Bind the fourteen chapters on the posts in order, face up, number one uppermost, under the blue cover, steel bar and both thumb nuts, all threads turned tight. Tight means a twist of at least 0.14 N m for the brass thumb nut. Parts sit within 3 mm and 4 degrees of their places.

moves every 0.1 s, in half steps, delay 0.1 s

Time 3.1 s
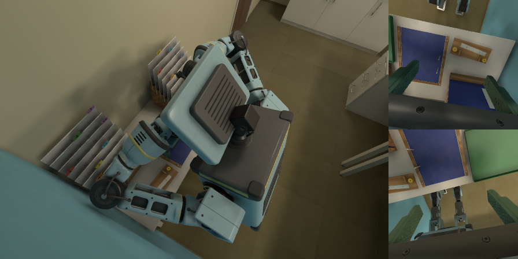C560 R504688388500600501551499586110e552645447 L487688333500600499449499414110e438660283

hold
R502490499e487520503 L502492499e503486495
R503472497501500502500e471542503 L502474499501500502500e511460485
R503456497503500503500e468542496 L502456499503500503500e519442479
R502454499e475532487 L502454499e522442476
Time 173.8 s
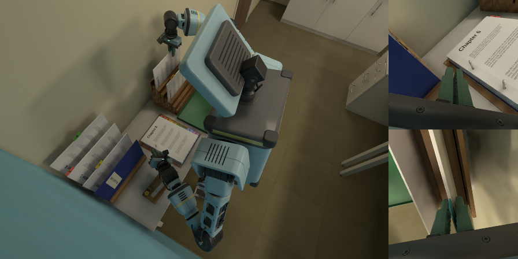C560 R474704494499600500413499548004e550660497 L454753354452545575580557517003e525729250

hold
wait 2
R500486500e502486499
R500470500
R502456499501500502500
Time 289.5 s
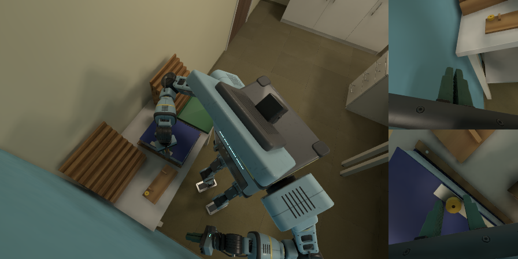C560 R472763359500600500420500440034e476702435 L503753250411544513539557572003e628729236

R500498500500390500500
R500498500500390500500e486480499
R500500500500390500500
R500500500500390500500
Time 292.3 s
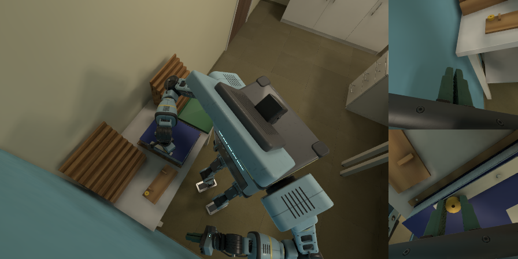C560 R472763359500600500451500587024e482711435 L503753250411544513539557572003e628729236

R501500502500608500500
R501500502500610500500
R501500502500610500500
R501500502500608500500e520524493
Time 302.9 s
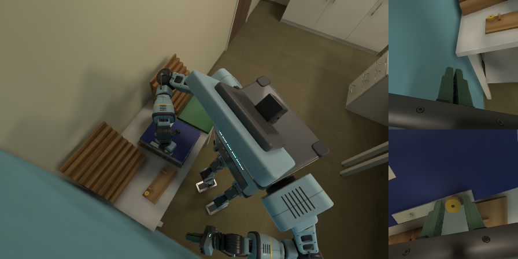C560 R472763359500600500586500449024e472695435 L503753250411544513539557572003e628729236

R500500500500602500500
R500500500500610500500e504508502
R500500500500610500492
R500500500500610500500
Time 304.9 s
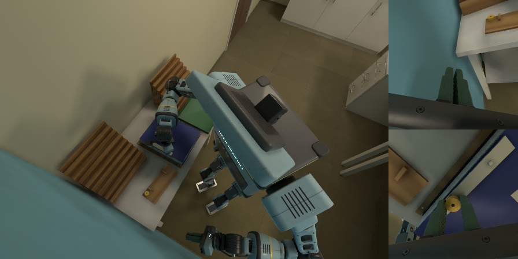C560 R472763359499600499441500581024e481709435 L503753250411544513539557572003e628729236

hold
hold
R500500500500518500500
R500500500500534500500
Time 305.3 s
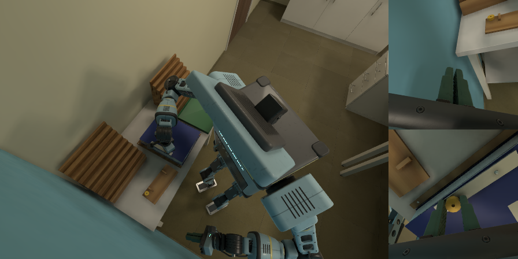C560 R472763359500600500444500583024e481709435 L503753250411544513539557572003e628729236

R500500500500528500500
hold
hold
R500500500500502500510
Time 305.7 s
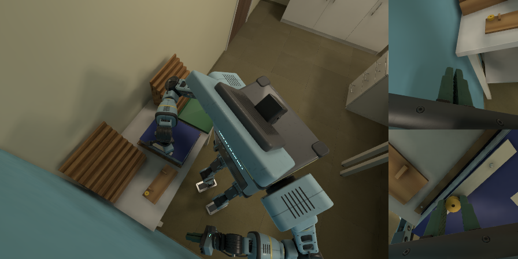C560 R472763359500600500454500589024e482710435 L503753250411544513539557572003e628729236

hold
R500498500
hold
R500496500500500500504
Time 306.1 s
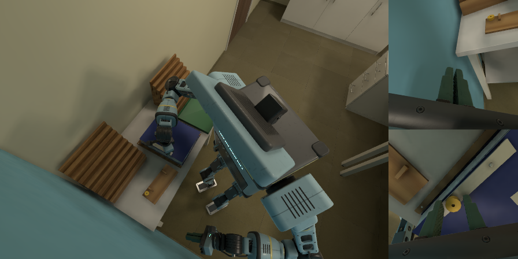C560 R472763359500600500455500589034e482710435 L503753250411544513539557572003e628729236

R499484498500496500500
R498468494502490499500
R494462484502474499500
R489464472500456500500
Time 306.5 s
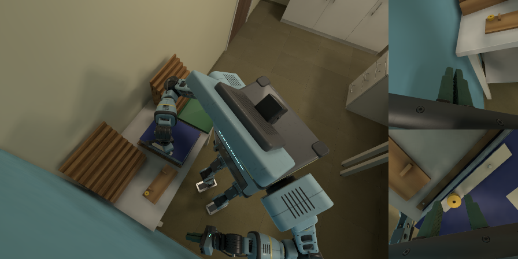C560 R471757357500600500446500584038e479709433 L503753250411544513539557572003e628729236

R485474461500438500500
R481484453500424500500
R478490450500416500500
R479492447499416498500
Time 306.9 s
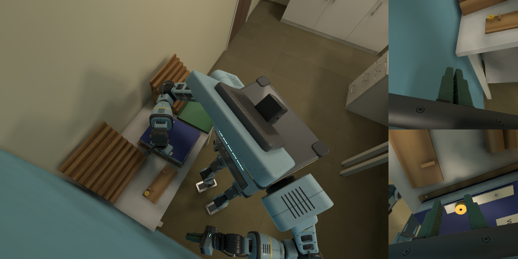C560 R467753347500600500410500544038e472709423 L503753250411544513539557572003e628729236

R479494447500416500500
R479496447500414500500
R480498449500414500500
R480498449500414500500
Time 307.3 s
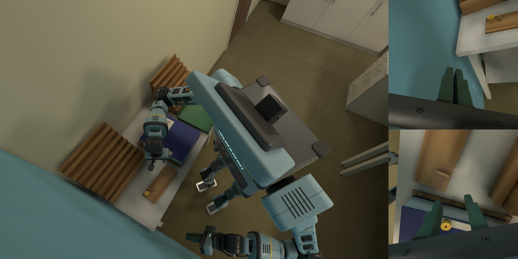C560 R462752336500600500402500480038e466708412 L503753250411544513539557572003e628729236

R480500449500416500500
R479500447497416500500
R479500447497414500500
R479502447500414500500
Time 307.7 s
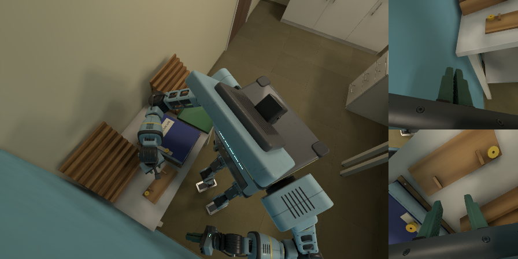C560 R457752324500600500434500425038e461705401 L503753250411544513539557572003e628729236

R480504449500414500500
R479504447498414501500
R477506449498414501500
R480508449500414500500
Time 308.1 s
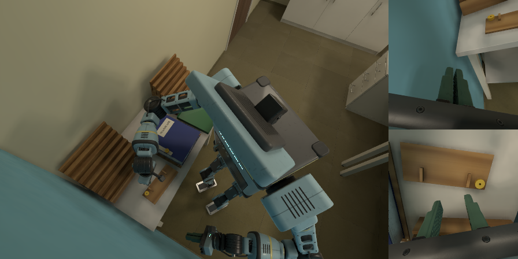C560 R452753313500600500493500400038e458701389 L503753250411544513539557572003e628729236

R480512449499416498500
R480518452499420498500
R483530459498430501500
R488538468498444501500
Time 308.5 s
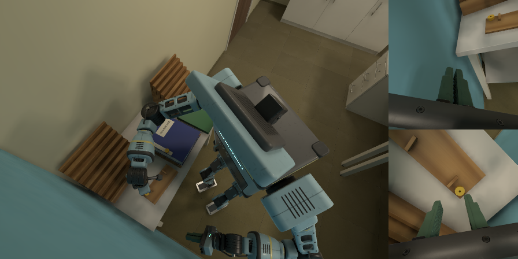C560 R448758303500600500550500413038e458699379 L503753250411544513539557572003e628729236

R492540481500466500500
R495536491500484500500
R500524497
R500508500498500501500
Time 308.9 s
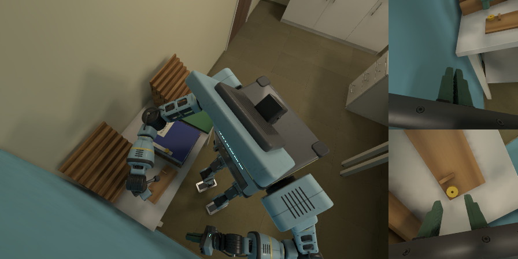C560 R447765300500600501564500423038e459701375 L503753250411544513539557572003e628729236

hold
hold
R500510500
R501520502
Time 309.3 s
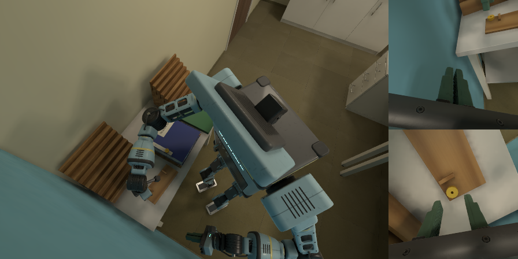C560 R447766300500600500564500423038e460702375 L503753250411544513539557572003e628729236

R500528503
R498530501
R500534500
R500532500
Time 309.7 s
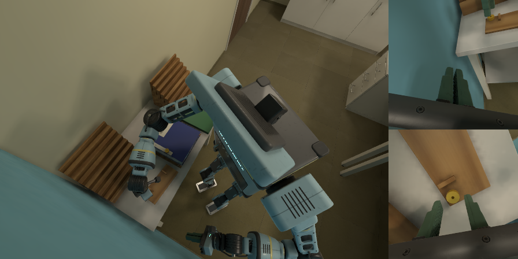C560 R447772300500600500564500423038e461704375 L503753250411544513539557572003e628729236

R500528500
R501524502
R500516503
hold
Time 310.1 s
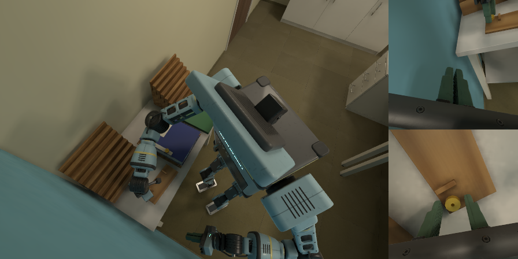C560 R447778300500600500564500423038e462707374 L503753250411544513539557572003e628729236

hold
R500500500500500500462
hold
hold
hold
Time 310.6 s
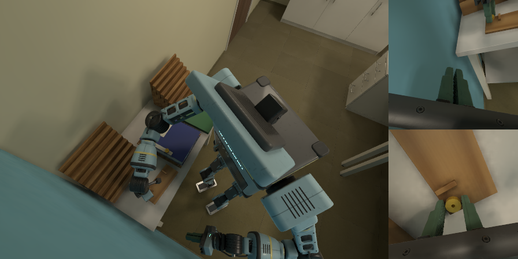C560 R447778300500600500564500423024e462707374 L503753250411544513539557572003e628729236

hold
hold
R500484500e493486504
R500466506
R500444518
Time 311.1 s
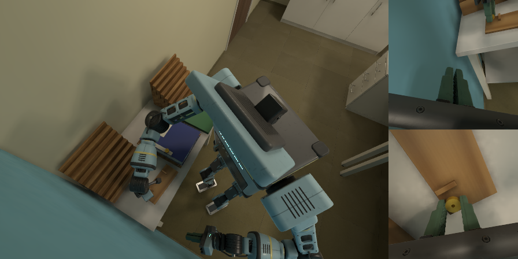C560 R446775301500600500564500423024e461704375 L503753250411544513539557572003e628729236

R504434536
R504432554
R507442570
R508450580
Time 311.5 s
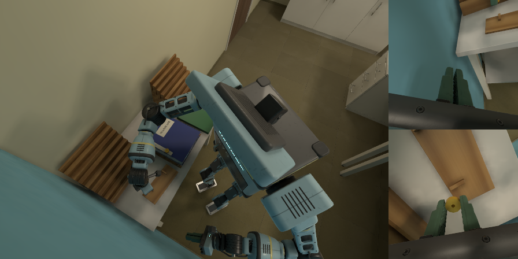C560 R448762310500600500564500423024e457699388 L503753250411544513539557572003e628729236

R509460587
R509470590
R508476593
R510482594
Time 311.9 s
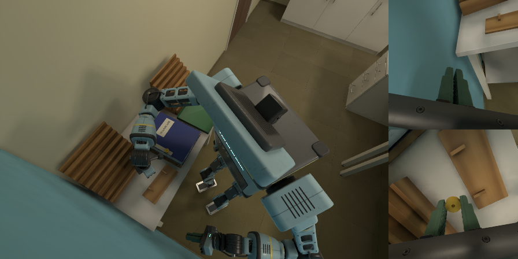C560 R450753329500600500564500423024e458694408 L503753250411544513539557572003e628729236

R510488594
R510492597
R510496597
R510500592
